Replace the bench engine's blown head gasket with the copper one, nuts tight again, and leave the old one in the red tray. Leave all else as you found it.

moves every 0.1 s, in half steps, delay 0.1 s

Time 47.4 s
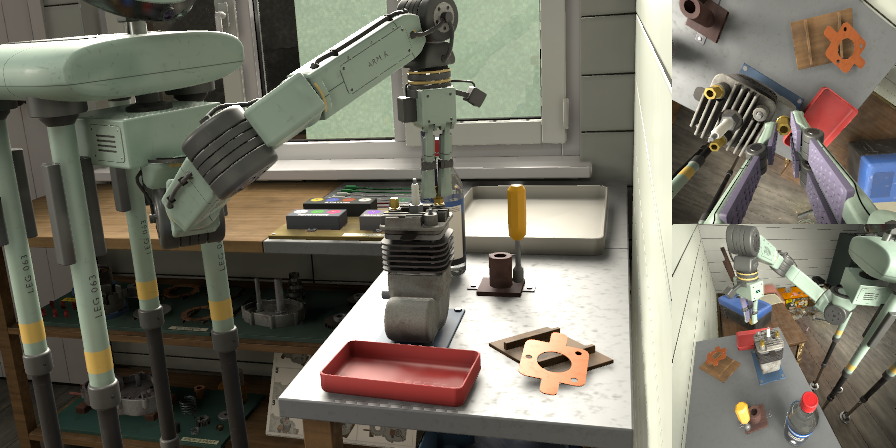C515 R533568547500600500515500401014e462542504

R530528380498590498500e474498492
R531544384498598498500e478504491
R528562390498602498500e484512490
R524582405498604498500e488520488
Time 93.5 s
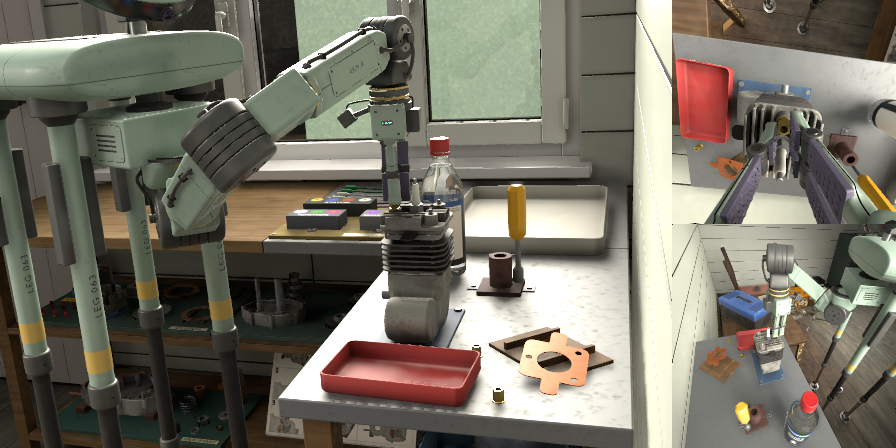C515 R519575572500600500513500599013e463541506

R501500504500388500500e516518500
R501500504500386500500e508508501
R498500502500384500500e502500500
R498500502500384500500e498496500
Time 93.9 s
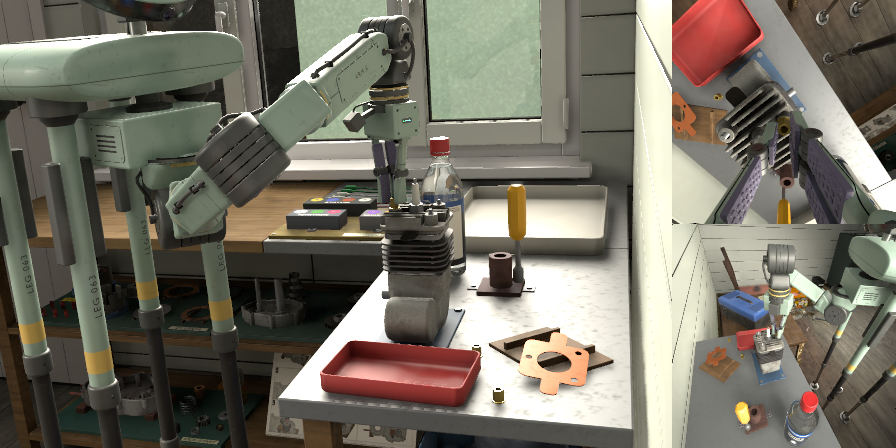C515 R519575572500600500437500578012e467546505

R498500502500382500500e500500500
R498500500500386500500e502504500
R498500500500386500500e498500498
R498500500500386500500e496498499
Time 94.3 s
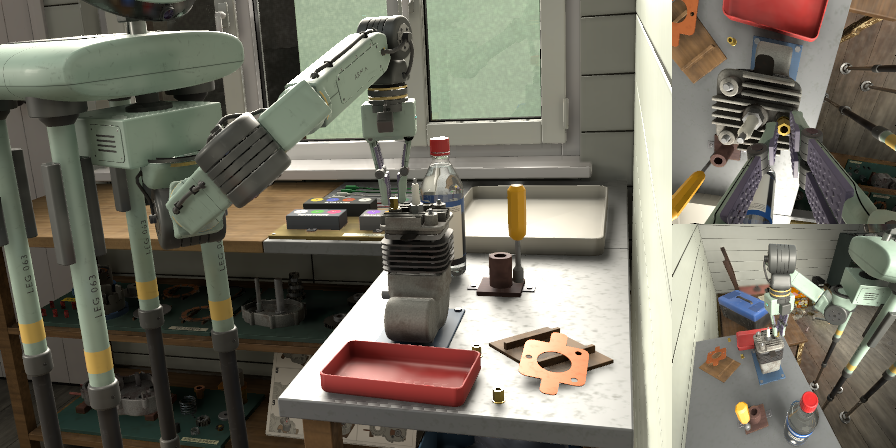C515 R518575573500600500400500505012e467546505

R498500498500384500500e500504498
R498500498500386500500e502506498
R498500498500386500500e498500498
R500500498500384498500e496500499
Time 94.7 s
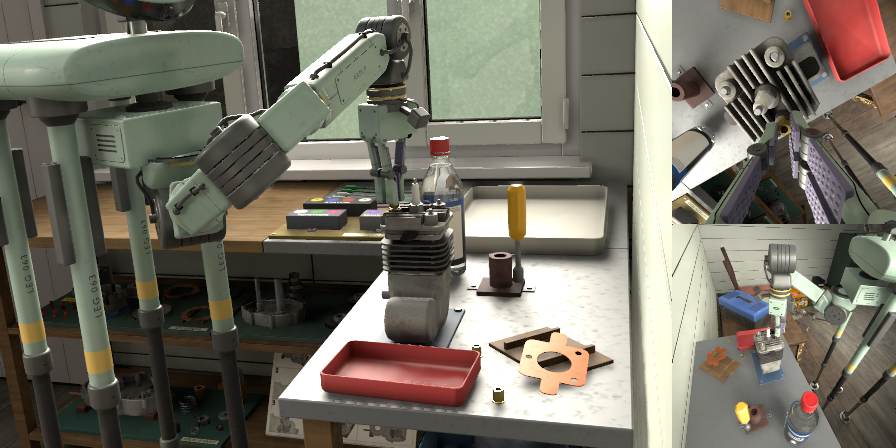C515 R517575572500600500429500430012e467546505

R500500498500384498500e492494499
R500500498500386500500e496498499
R502500498500384500500e500502498
R502500498500392500500e516522498
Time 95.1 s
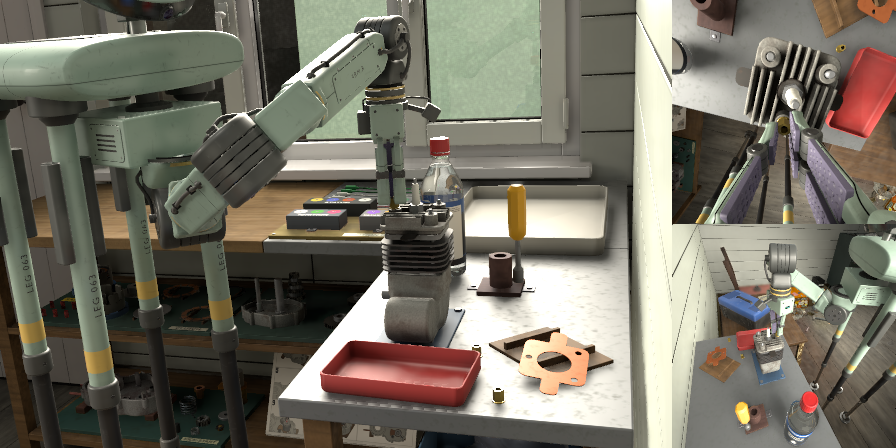C515 R517575572500600500503500400012e466546504

R502500498500428500500
hold
R500500500500496500500
hold
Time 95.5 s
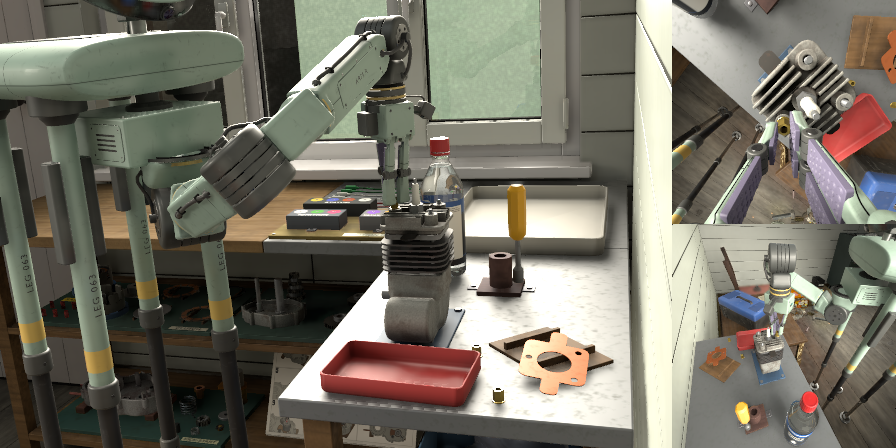C515 R517575571500600500544500410012e468549504

R500500500500506500510
R500500502500534500507
R500500502500566500500e472462504
R500498502500592500500e459444508
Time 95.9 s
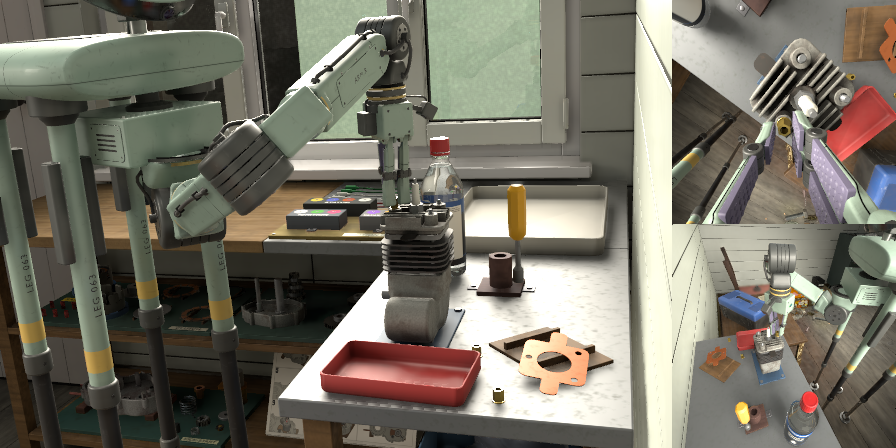C515 R517575572500600500530500405019e468548504

R500498502500608500500
R500500502500614500500e471460511
R502500502500616500500e486482504
R502500500500614500500e502502500
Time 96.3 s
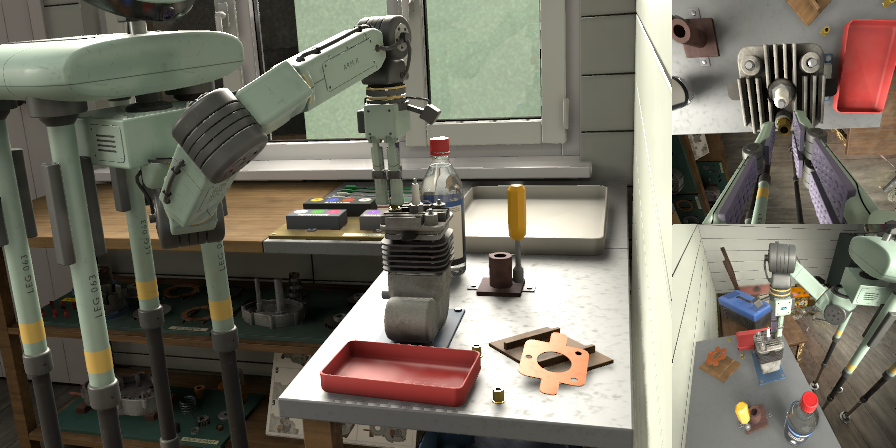C515 R517575572500600500455500411019e460537506

R502500500500616500500e502502498
R502500500500616500500e498498500
R502500500500616500500e498498500
R502500500500616500500e500500500
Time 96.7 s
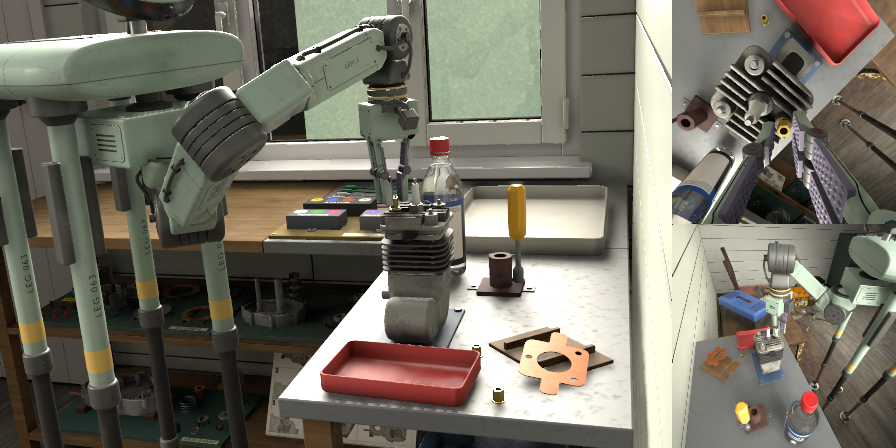C515 R518575572500600500404500473019e460537507

R502500500500616500500e506506497
R502500500500616500500e502502498
R500500500500614500500e496498501
R498500498500614500500e496500501
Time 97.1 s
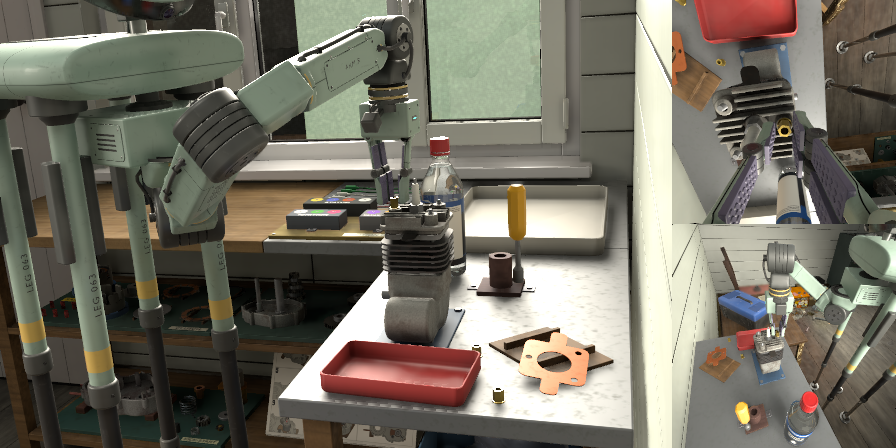C515 R518575572500600500422500563019e460537506

R500500498500616500500e498502498
R500500500500614500500e504506497
R500500500500614500500e502500500
R498500500500616500500e498496500
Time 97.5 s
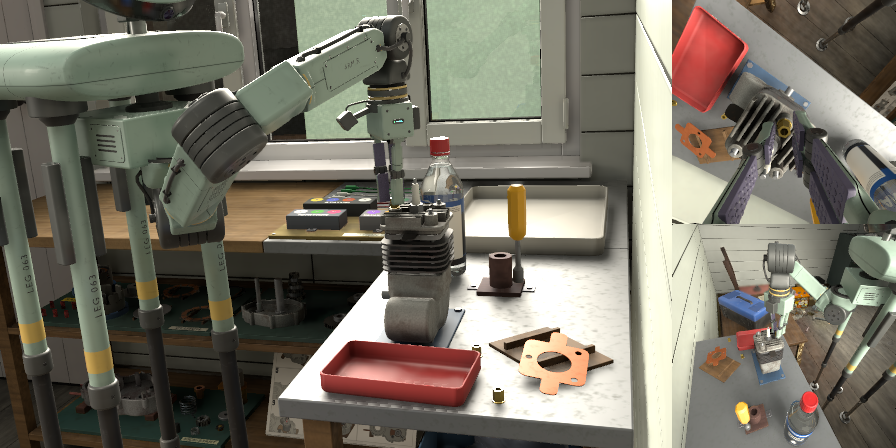C515 R518575572500600500482500598019e460537506

R498500500500618500500e498498500
R498502502500618500500e500500500
R500502502500616500500e504506499
R500500500500616500500e500500500
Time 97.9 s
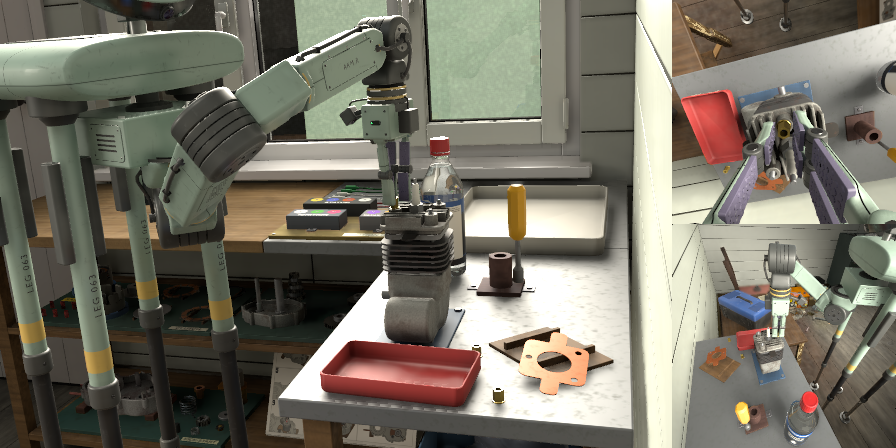C515 R518575572500600500562500579019e460537506

R500500500502616500500e498498500
R502500500502614500500e498498500
R502500498500610500500e488486504
R502500498500568500500
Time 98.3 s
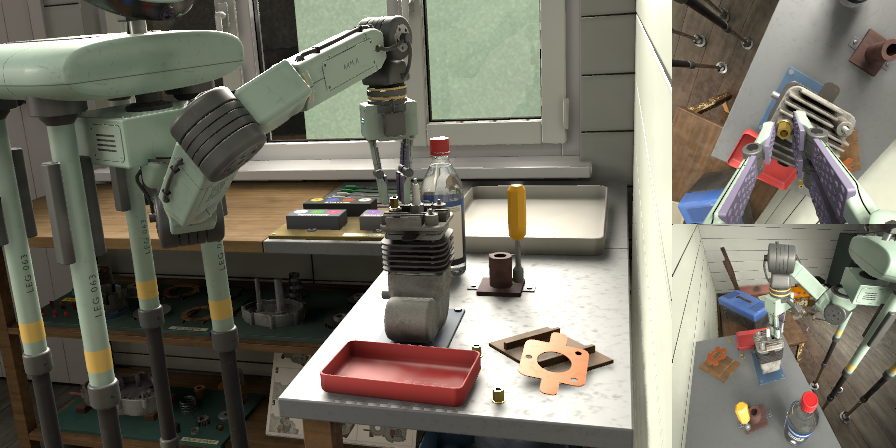C515 R518576572500600500600500507019e460537506

R500498500500526500500
hold
R500500500
R500500500500496500489
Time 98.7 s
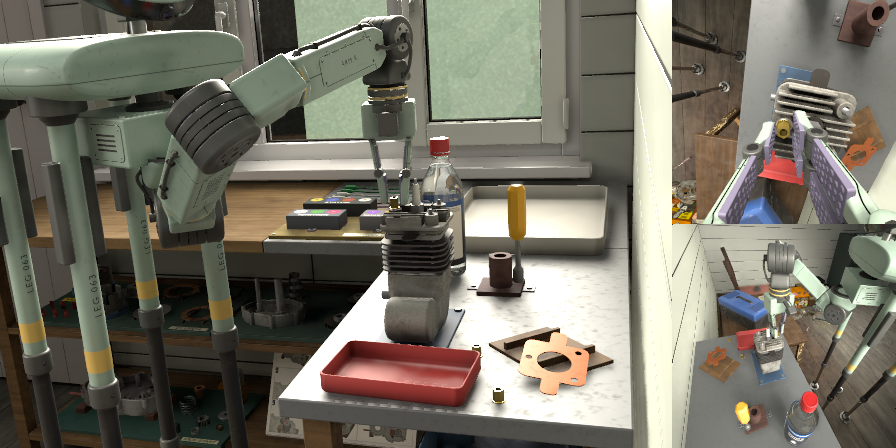C515 R518575572500600500599500486019e458534507

R500500500500474500500
R500500500500446500500
R500502500500418500500
R502500500500396500500
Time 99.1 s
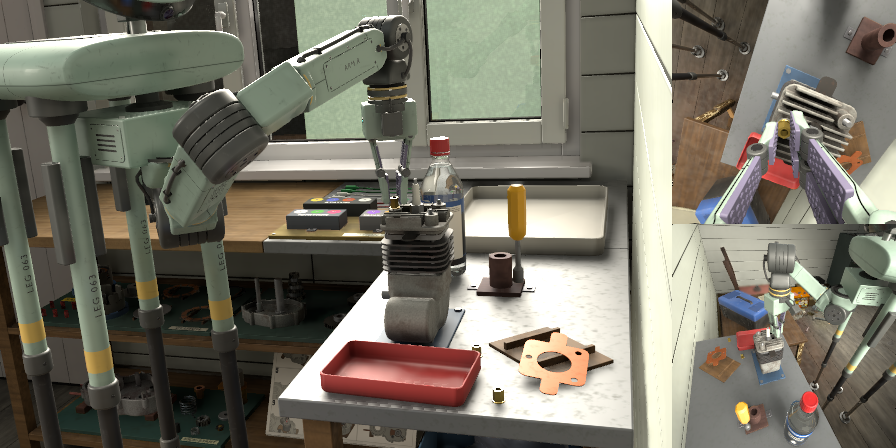C515 R518575572500600500599500512013e460538506

R502500500500384500500e527536494
R502500500500384500500e506510497
R502500500500384498500e500504498
R502500500500384498500e504506499
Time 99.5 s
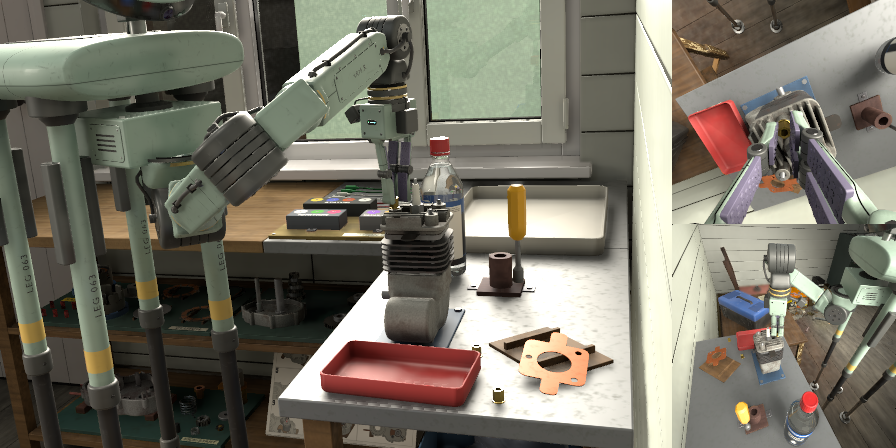C515 R518575572500600500559500581012e466545505

R502500500500386500500e500500500
R502500500500386500500e498496500
R502500500500384500500e502502500
R502500500500384498500e502504500
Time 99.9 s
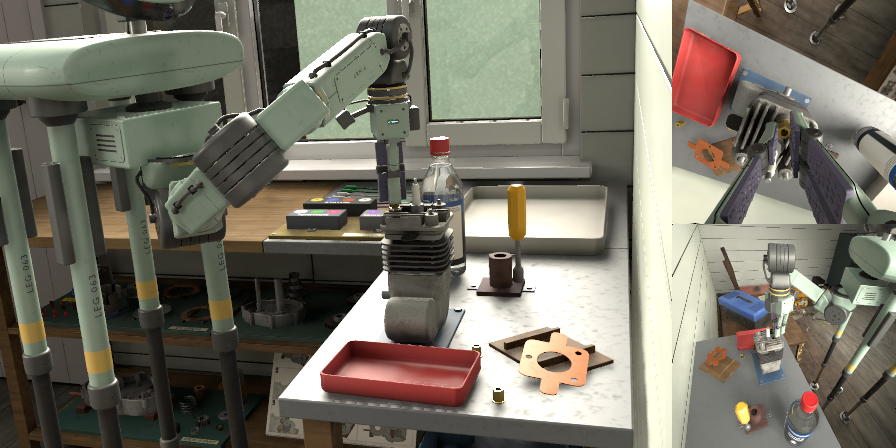C515 R518575572500600500481500598012e466546505

R502500500500384498500e500500500
R502500502500384500500e498496500
R502500502500386500500e502502500
R500500502500384500500e502504500
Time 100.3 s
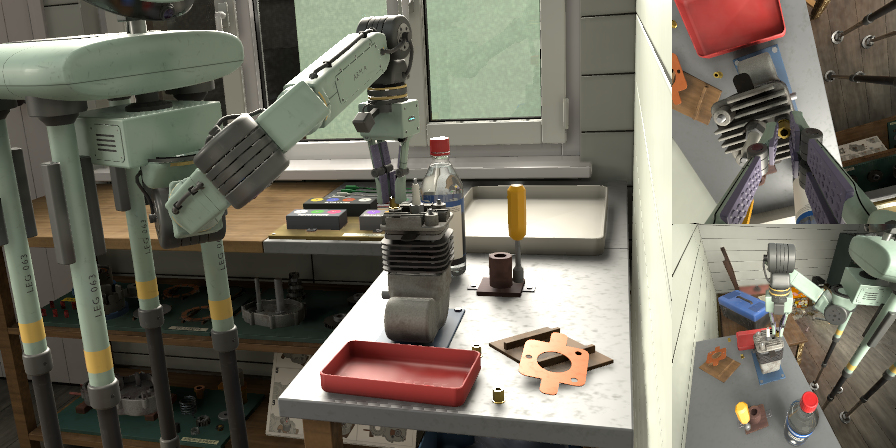C515 R518575572500600500414500551012e467546505

R500500502500384500500e498498500
R500500502500384500500e492488501
R500500500500384500500e492492499
R500500500500382500500e500502498
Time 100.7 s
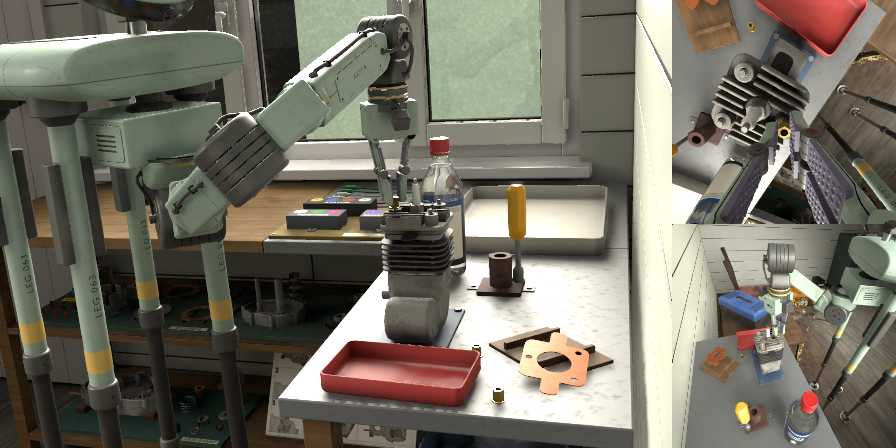C515 R518575572500600500404500471012e466545505

R500500500500384500500e504508497
R500500500500384500500e500502498
R500500500500384500500e496498499
R500500500500386500500e500502498
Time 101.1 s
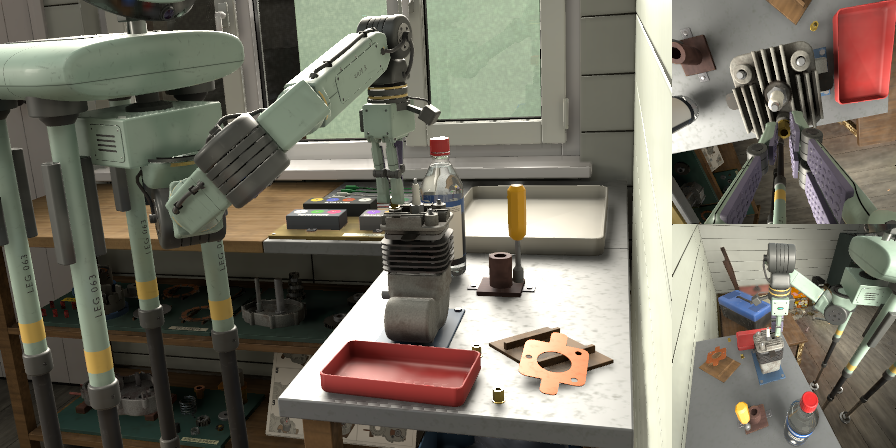C515 R518575572500600500457500410012e467546505

R500500500500384500500e504508497
R500500500500384500500e506508499
R500500500500386500500e510516498
R500500500500392500500e524532498
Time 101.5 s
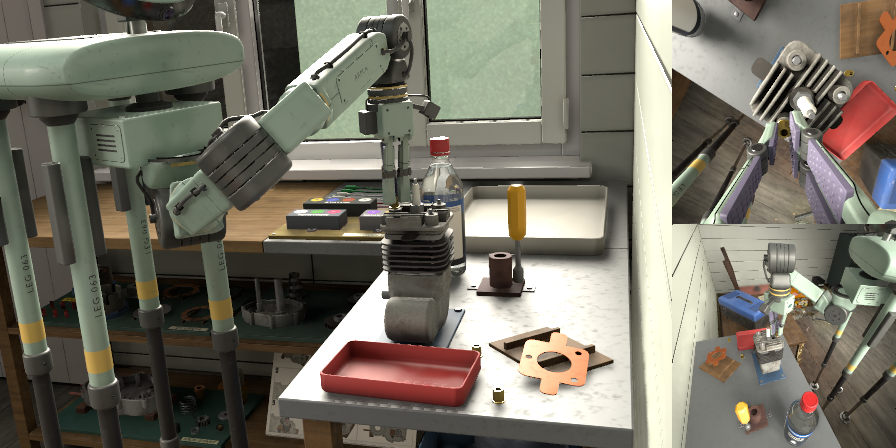C515 R518575572500600500539500408012e467547505

R500500500500432500500
R500500500500472500500
hold
hold
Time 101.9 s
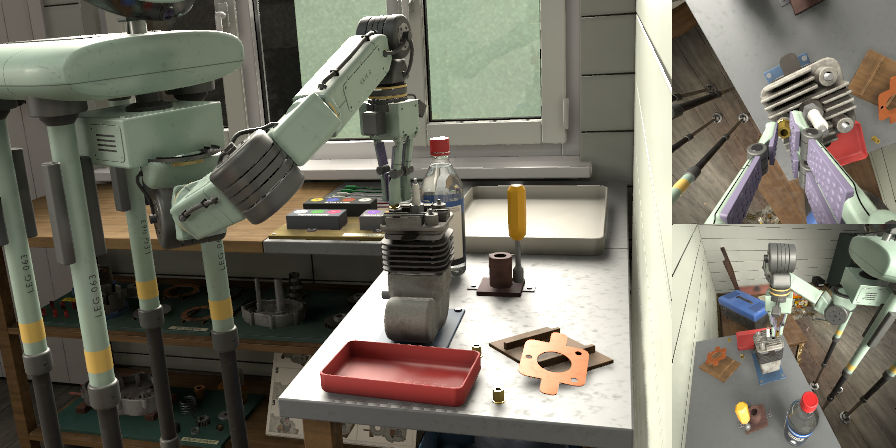C515 R518575572500600500572500431012e471551505

R500502498500534500510e482480499
R498502498500572500507
R498500498500598500500e458448504
R498500500500608500500e453438509
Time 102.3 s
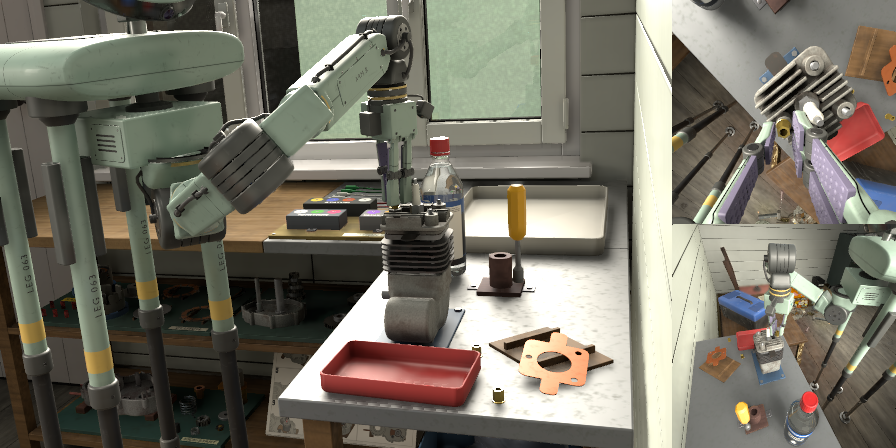C515 R518575572500600500546500411019e468548504

R500500500500614500500
R500500502502616500500e475466508
R502500502502616500500e492492501
R502500500500616500500e500500500
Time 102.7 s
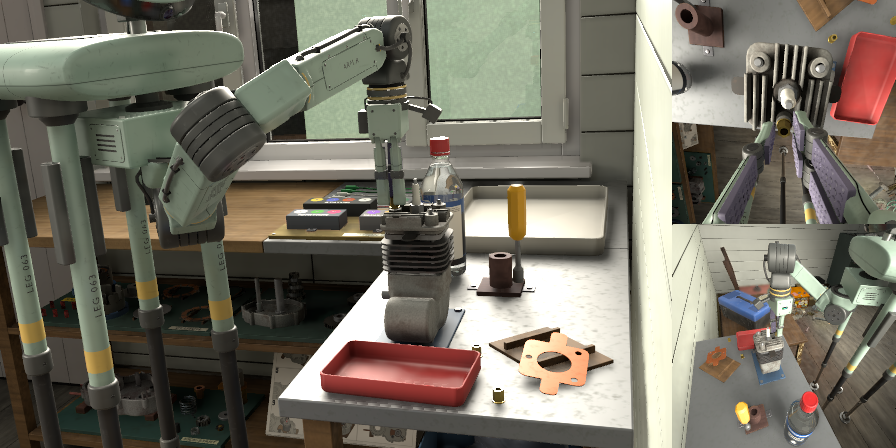C515 R518575572500600500466500406019e460537506

R502500500500614500500e506506499
R500500500500614500500e502502500
R500500500500618500500e498498500
R500500500500616500500e498498500
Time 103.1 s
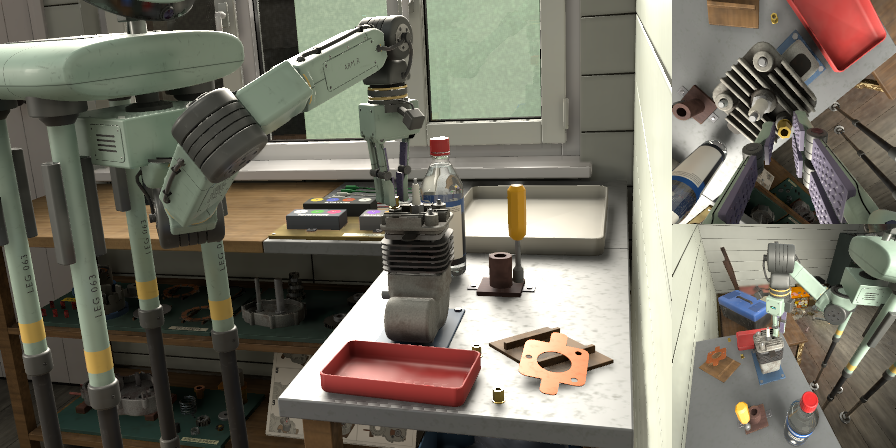C515 R518575572500600500407500462019e460537506

R500500500500614500500e500500500
R500500500500614500500e504506497
R500500498500614500500e500502500
R500500500500616500500e498498500
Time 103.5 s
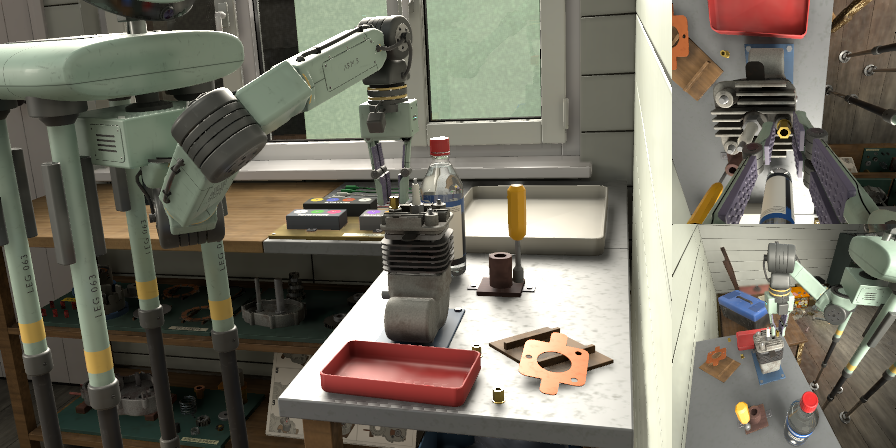C515 R518575572500600500415500553019e460537506

R500500500500614500500e498498500
R500500500500616500500e500498500
R498500500500614500500e504506497
R498500500500616500500e502502500
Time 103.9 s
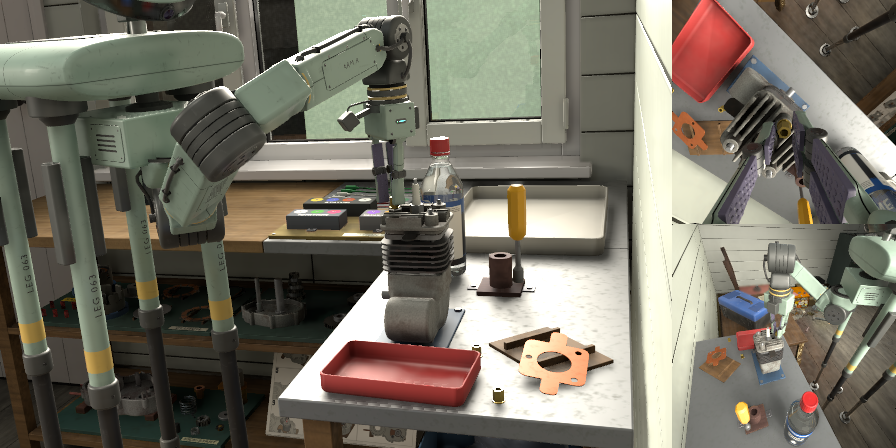C515 R518575572500600500471500596019e460537506

R500500502502614500500e496496501
R500500502502616500500e498496502
R500500500500616500500e500500500
R500502500500614500500e506506499
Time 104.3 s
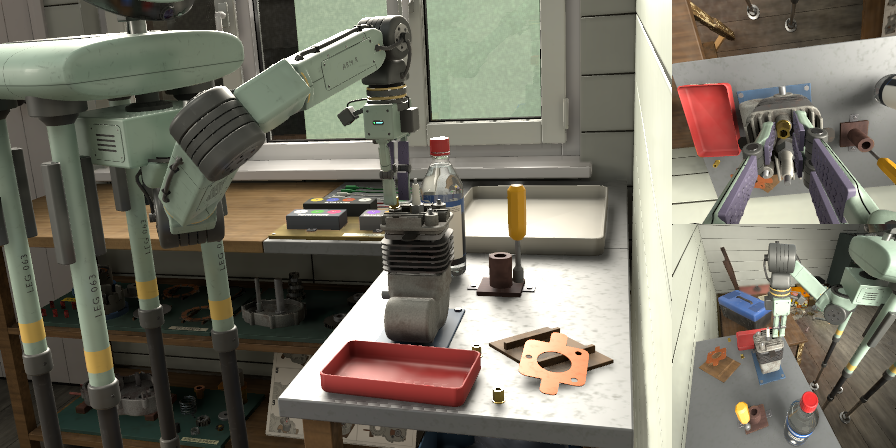C515 R518575572500600500552500586019e460537506

R500500500500614500500e502502500
R502500500500608500500e500500500
R502500498500568500500
R500500498500526500500
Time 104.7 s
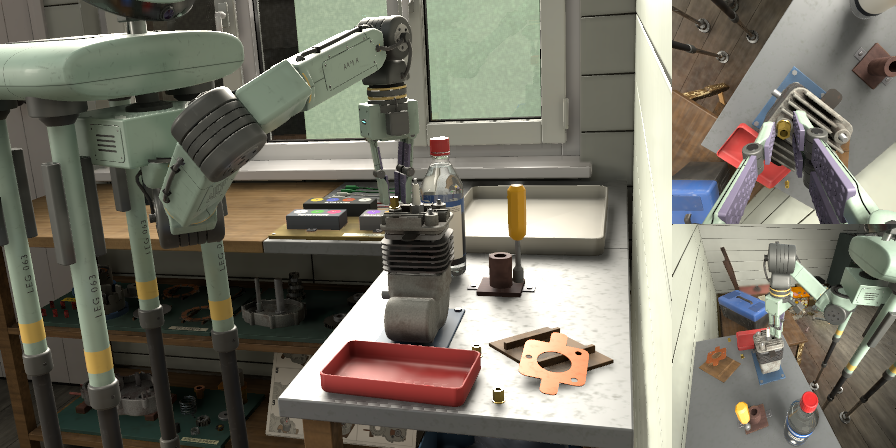C515 R518575572500600500597500525020e460537506

R500500500
R500500500502500500500
hold
R500500500500494500489
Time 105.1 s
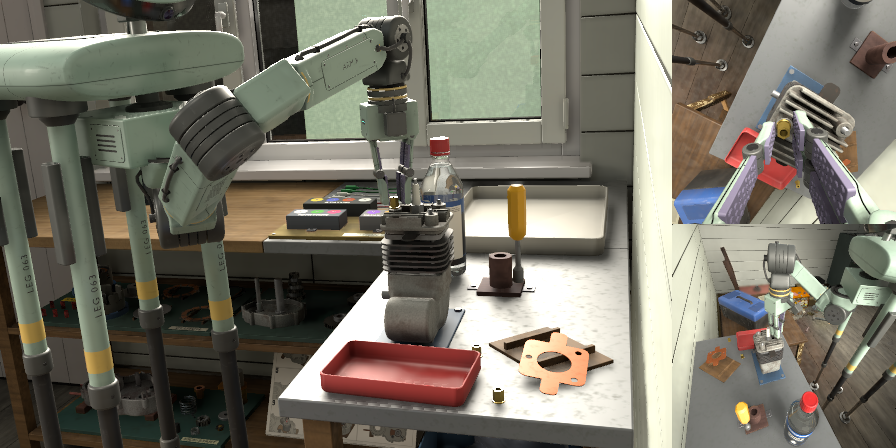C515 R518575572500600500598500520020e459537506

R500500500500464500500
R500500500500430500500
R500500500500404500500
R502500502498392500500e530534495
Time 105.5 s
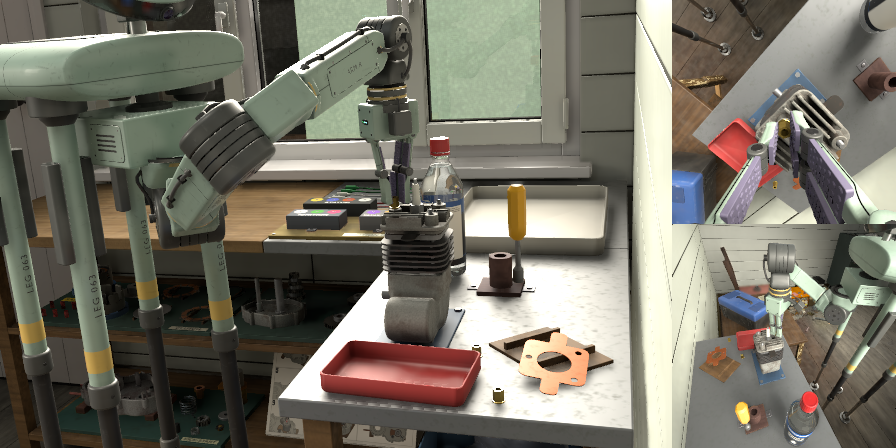C515 R518575572500600501586500551013e462541505

R502500502500386500500e512512500
R500500502500384500500e502502500
R500500502500382500500e504504499
R500500502500386500500e500500500
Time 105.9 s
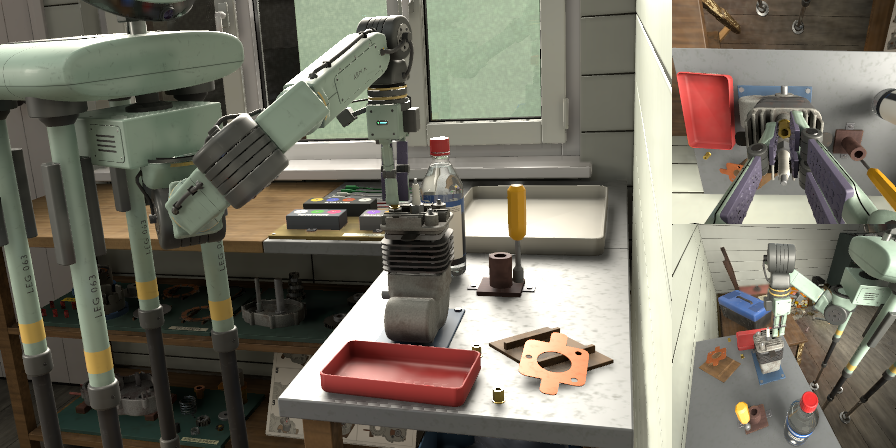C515 R518575572500600500521500598012e466546505

R500500502500386500500e498498500
R500500502500384500500e500502498
R500500500500382500500e504504499
R500500500500386500500e498498500
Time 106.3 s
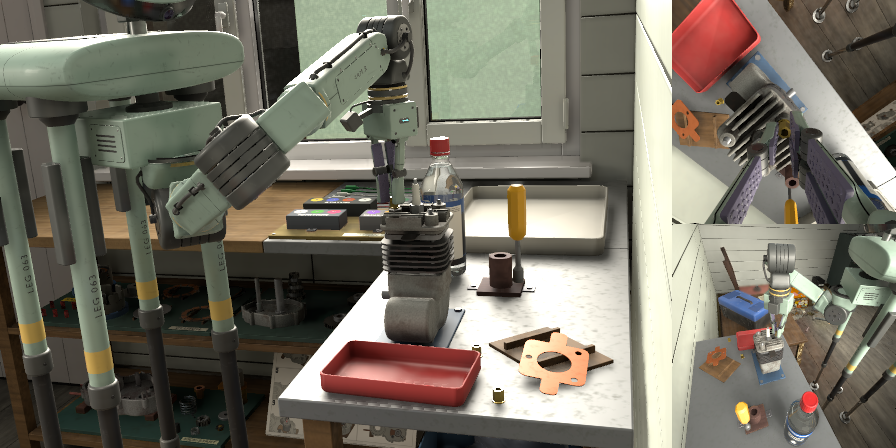C515 R518575572500600500434500575012e467546505

R500500500500384500500e492490501
R500500500500386500500e494490501
R500500500500386500500e500500500
R500500500500384500500e502504500
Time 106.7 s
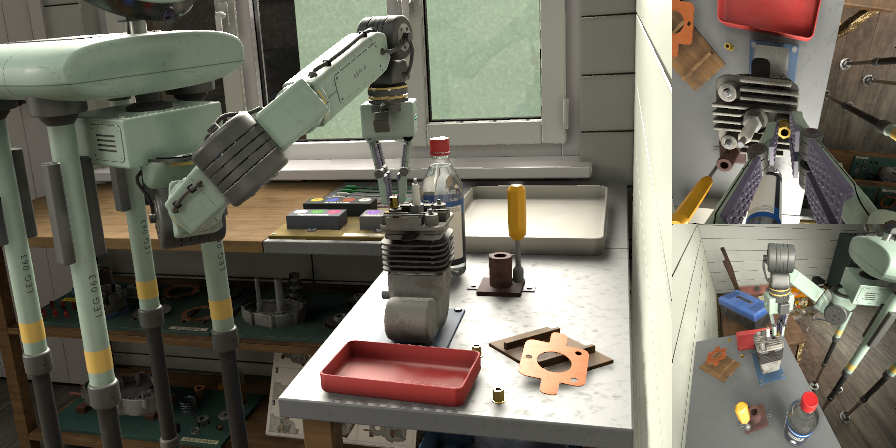C515 R518575572500600500401500512012e466545505

R500500500500384500500e500500500
R500500500500382498500e498498498
R500500500500382498500e502504498
R500500498500382500500e504506499
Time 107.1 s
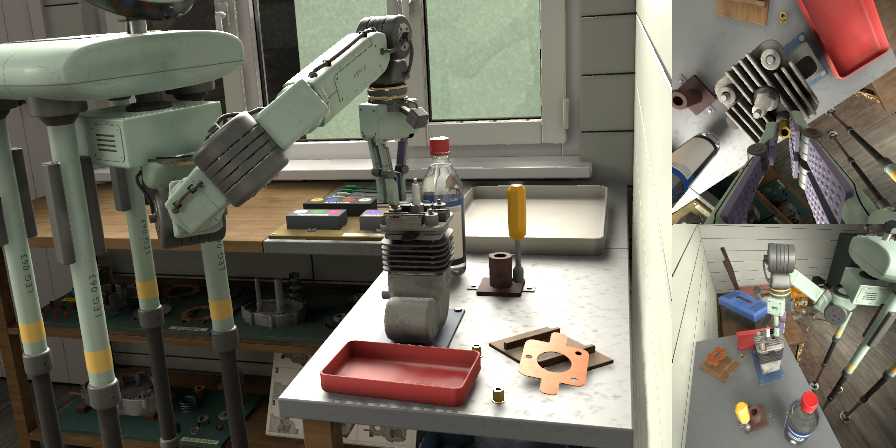C515 R518575572500600500425500434012e466545505

R500500498500386500500e498500500
R500500498500384500500e498498500
R500500500500386500500e502502500
R502500500500384500500e504506499
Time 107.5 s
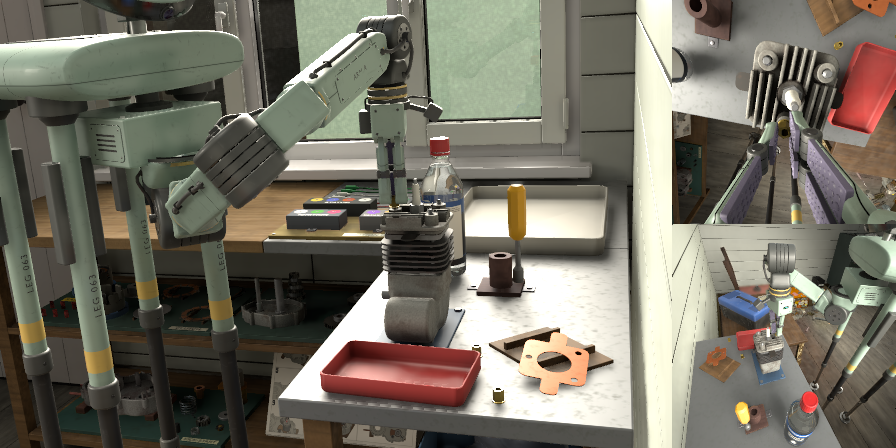C515 R518575572500600500498500400012e466546505

R502500500500384498500e518526497
R502500500500390498500e524532498
R502500500500432500500
R502500500500472500500e504506499
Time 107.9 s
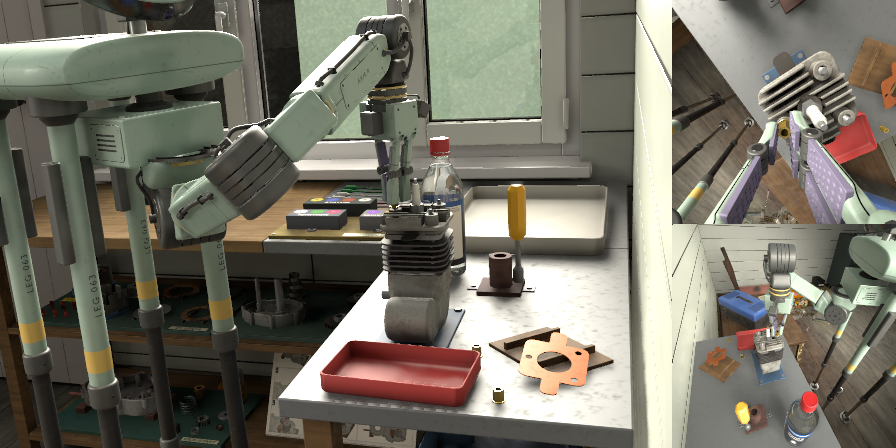C515 R518575572500600500569500427012e469550504

hold
hold
R500500498500538500510
R500500498500576500507e466460501
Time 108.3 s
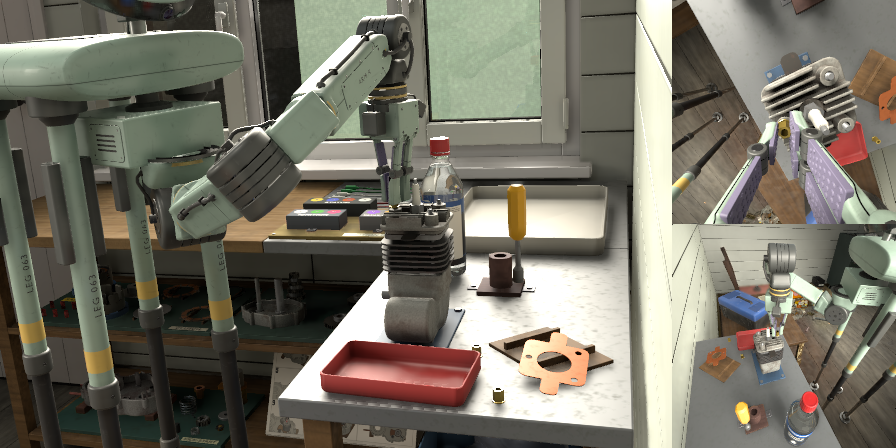C515 R518575572500600500571500430012e470550505

R500500500500600500500e454442505
R498500502500610498500e451436510
R500500500500614498500e465454509
R500500500500614500500e483476507
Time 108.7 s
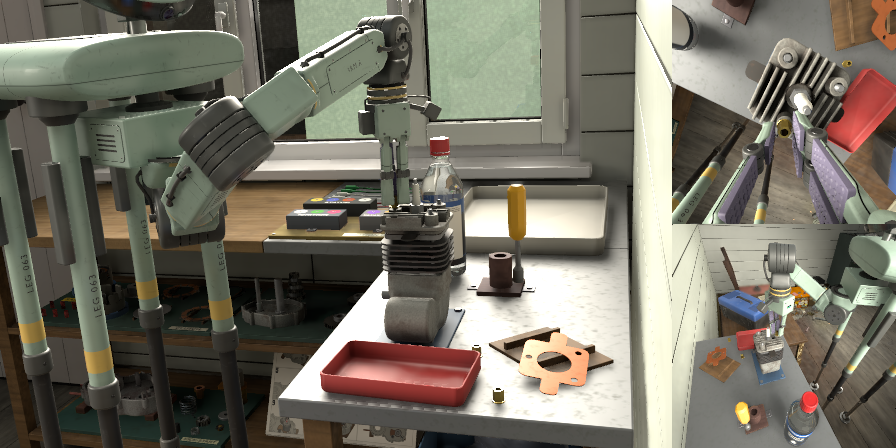C515 R518575572500600500507500400019e462540506

R502500500502618500500e493488505
R502500500502616500500e498498500
R500500500500618500500e504506497
R500500500500614500500e506506499
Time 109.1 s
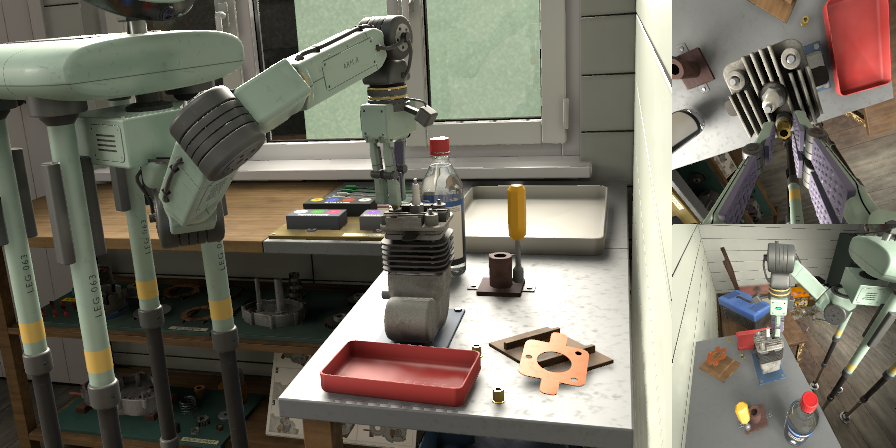C515 R518575572500600500430500429019e460537506

R500500500500614500500e498498500
R500500500500614500500e496494503
R500500500500616500500e498498500
R500500500500618500500e504506497
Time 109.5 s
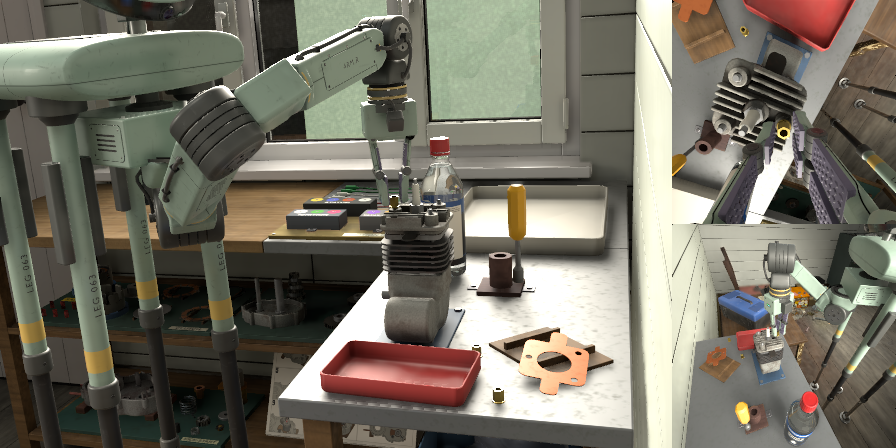C515 R518575572500600500401500515019e460537506

R500500500500614500500e504506497
R500500500500614500500e498498500
R500500500500616500500e494492503
R500500500500614500500e498498500
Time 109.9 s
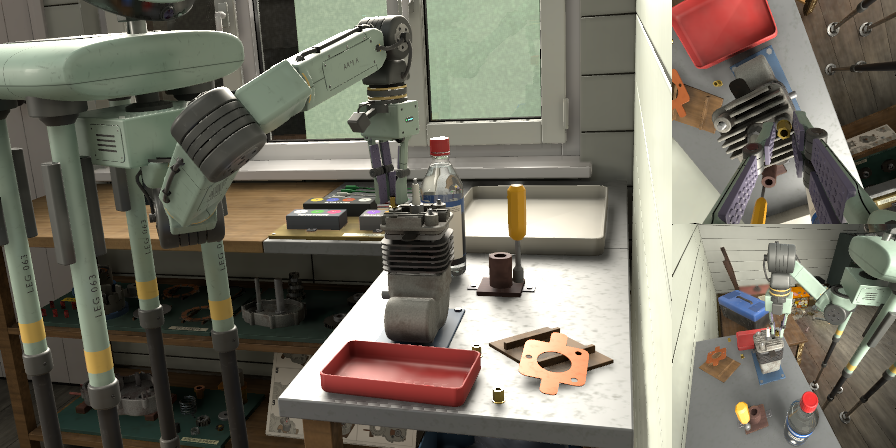C515 R518575572500600500444500583019e460536507

R500500500500616500500e504508497
R500500500500616500500e504506497
R498500500502618500500e498498500
R498500502500616500500e500500500
